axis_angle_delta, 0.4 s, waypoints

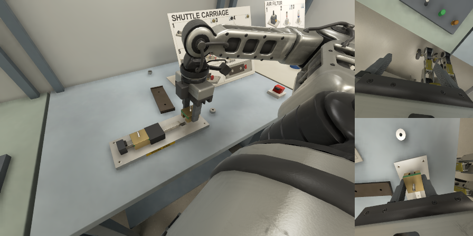R 298 -306 52, 0 0 -100, -97 24 0, 40. L 271 330 155, 1 1 -100, 0 -100 -1, 110. Base. Head -44 45. Camera 99 -57 345, 51 -49 -71, -69 -72 0

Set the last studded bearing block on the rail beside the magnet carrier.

right position: 0.2 0.7 -1.5; rotation: 0.07 -0.15 -0.99 0.2; gripper: 3.0
left position: 0.0 0.0 0.0
base: 0.0 0.0 0.0
head: 0.1 0.0
